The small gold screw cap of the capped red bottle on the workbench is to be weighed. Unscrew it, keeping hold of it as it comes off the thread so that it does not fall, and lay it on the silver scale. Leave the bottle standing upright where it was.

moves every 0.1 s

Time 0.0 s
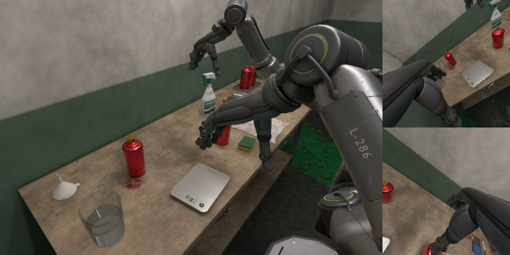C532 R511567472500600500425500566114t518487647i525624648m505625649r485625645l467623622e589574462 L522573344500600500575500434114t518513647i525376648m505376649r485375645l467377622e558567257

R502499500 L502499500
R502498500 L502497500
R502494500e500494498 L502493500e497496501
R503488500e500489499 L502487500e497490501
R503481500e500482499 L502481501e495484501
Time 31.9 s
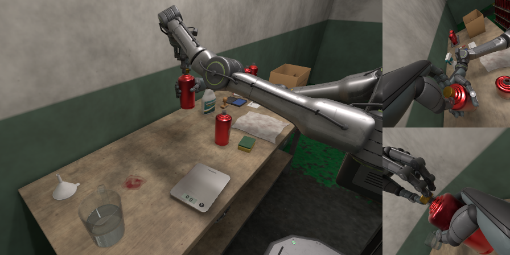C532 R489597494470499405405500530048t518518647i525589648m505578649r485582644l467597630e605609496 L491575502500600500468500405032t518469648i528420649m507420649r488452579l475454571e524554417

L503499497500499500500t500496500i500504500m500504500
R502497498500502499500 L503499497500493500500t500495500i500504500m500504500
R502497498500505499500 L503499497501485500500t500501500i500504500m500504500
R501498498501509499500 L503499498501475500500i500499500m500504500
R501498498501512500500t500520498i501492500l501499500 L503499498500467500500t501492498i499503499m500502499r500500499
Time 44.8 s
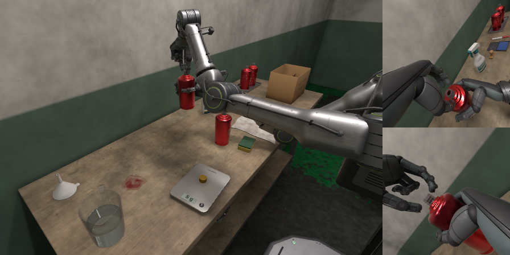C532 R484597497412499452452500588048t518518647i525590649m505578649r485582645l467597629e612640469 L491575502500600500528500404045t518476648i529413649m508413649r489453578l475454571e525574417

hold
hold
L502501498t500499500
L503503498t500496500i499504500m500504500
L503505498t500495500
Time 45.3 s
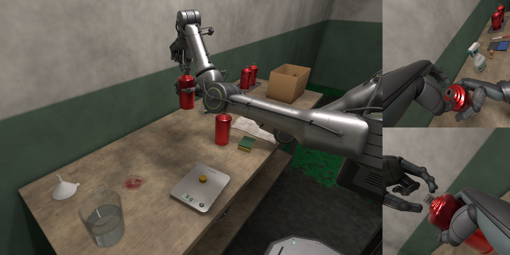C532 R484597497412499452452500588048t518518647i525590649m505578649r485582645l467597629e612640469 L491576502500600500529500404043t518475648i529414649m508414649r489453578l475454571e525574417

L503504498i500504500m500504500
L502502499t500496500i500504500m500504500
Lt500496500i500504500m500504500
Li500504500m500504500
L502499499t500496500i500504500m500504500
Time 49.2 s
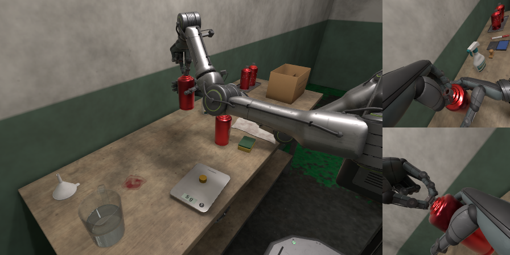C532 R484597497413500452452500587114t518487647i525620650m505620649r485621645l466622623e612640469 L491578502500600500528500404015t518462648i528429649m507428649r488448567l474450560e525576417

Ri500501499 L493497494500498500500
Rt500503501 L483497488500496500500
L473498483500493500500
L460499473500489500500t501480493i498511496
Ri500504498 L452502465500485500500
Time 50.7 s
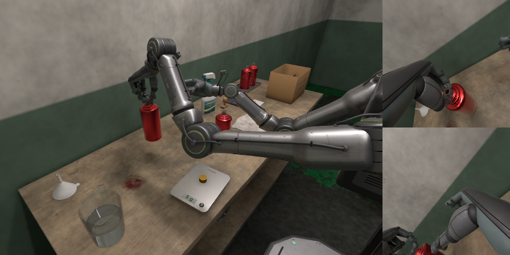C532 R484597497413500452452500587109t518491648i525615651m505620649r485621645l467620623e612640469 L451595455500600500583500444015t517462648i528429649m507428649r488448567l474450560e507597386

L472531444499478500500
L474534446499479500500
L477535451500482500500
L480535458500484501500
L486533468500488501500
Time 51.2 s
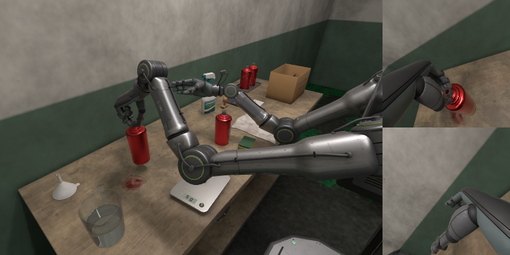C532 R484597497413500452452500587109t518491648i525615651m505620649r485621645l467620623e612640469 L440610434500600501595500469015t517462648i528429649m507428649r488448567l474450560e505608371

L490532477499490500500
L496528487499494500500
L499524494
L501517498
L502511499
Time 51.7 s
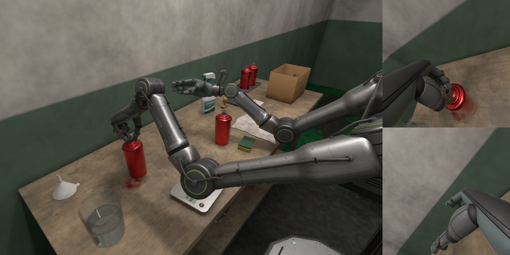C532 R484597497412500452452500588109t518491648i525615651m505620649r485621645l467620623e612640469 L437622428500600500598500478015t517462648i528429649m507428649r488448567l474450560e507616366

hold
L502504500
hold
hold
hold
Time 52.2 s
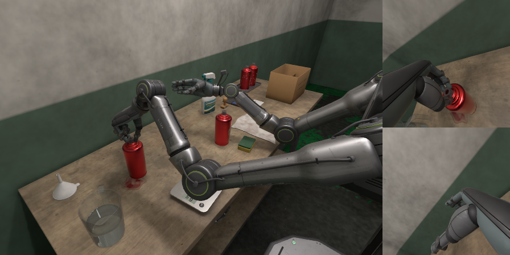C532 R484597497412500452452500588109t518491648i525615651m505620649r485621645l467620623e612640469 L437622428500600500598500478015t517463648i528430649m507429648r488448567l474450560e507616366

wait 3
R500500502
hold
R500500502
hold
hold
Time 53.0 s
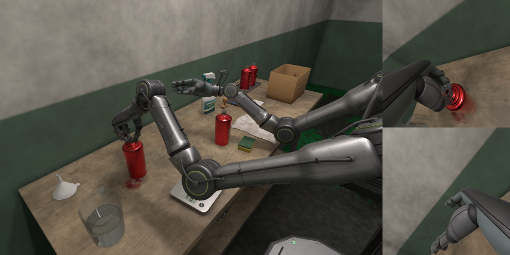C532 R484597498413500452452500587109t518491648i525615651m505620649r485621645l467620623e612640470 L437622428500600500598500478015t517463648i528430649m507429648r488448567l474450560e507616366

L501499500500500500500
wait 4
L502498500
hold
hold
hold
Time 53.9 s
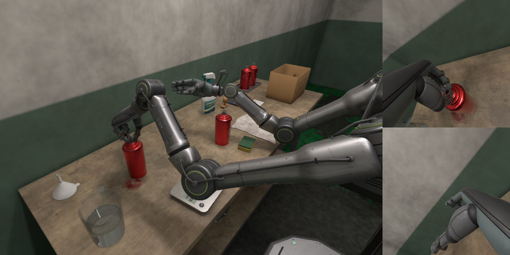C532 R484597498412500452452500588109t518491648i525615651m505620649r485621645l467620623e612640470 L437622428500600500598500478015t517462648i528430649m507429648r488448567l474450560e507616366

L502499500t502480494m500508497
L502501499500499500500t501490498i499505499m500504499
L501503499500497500500t500501500i500499500m500501500
L501504499m500499500
Li500499500
L501502500t500499500i500499500m500498500
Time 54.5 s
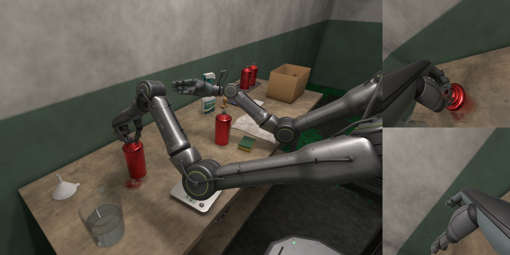C532 R484597498412500452452500588109t518491648i525615651m505620649r485621645l467620623e612640470 L437623428500600500598500480020t517466648i528429649m507428648r488448567l474450560e507617366

L501498500t500500499i500498500m500498500
L502491500t501504499i500494500m500493500r500501501l500501501
L502481500t501508499i500489500m500490500r501503504l500502504
L502461500t501512499i500487500m500488500r501504505
L502445500t501514500i500487501m500488501r500502507l501502506
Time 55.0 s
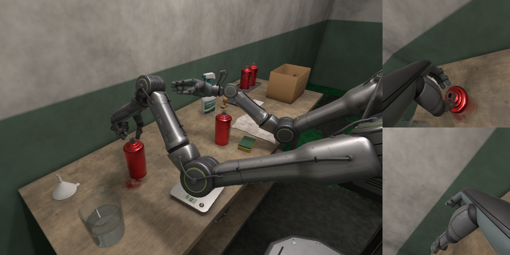C532 R484597498412500452452500588109t518491648i525615651m505620649r485621645l467620623e612640470 L437617428500600500598500481042t518476647i528416649m507416649r489452571l474452564e506614367

L502441500t501512500i500488500m501489500l501501504
L502448500t500509501i500489500m501489500r500500503l501500504
L502466500t500507501i500490500m500490500r500500502l500500502
Lt500504500r500500502l500500502
Lr500500503l500500502
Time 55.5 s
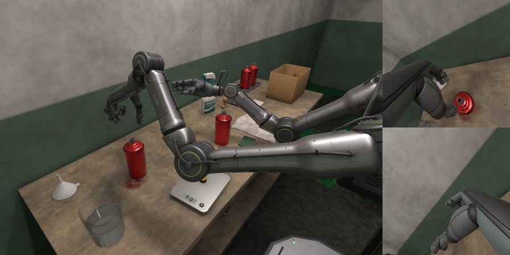C532 R484597498412500452452500588109t518491648i525615651m505620649r485621645l467620623e612640470 L437601428500600500598500480069t518488648i528401650m507401649r488452576l474453569e502602370

hold
Lr500500502l501500501
Ll501501501
hold
hold
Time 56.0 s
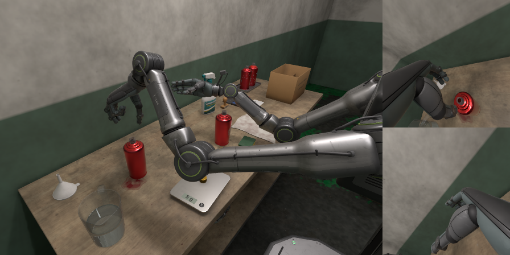C532 R484597498412500452452500588109t518491648i525615651m505620649r485621645l467620623e612640470 L437601428500600500598500480070t518488647i528401650m507401649r488452579l475454571e502602370

L502499501
hold
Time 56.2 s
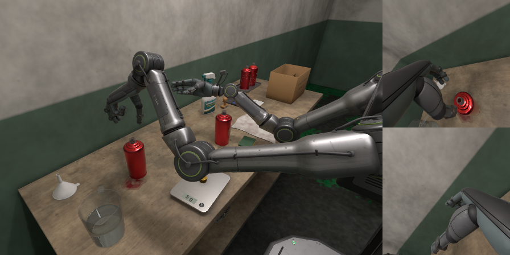C532 R484597498412500452452500588109t518491648i525615651m505620649r485621645l467620623e612640470 L437601428500600500598500480070t518488647i528401650m507401649r488452579l475454571e502602370

L502498501
L502498501
hold
hold
hold
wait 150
done
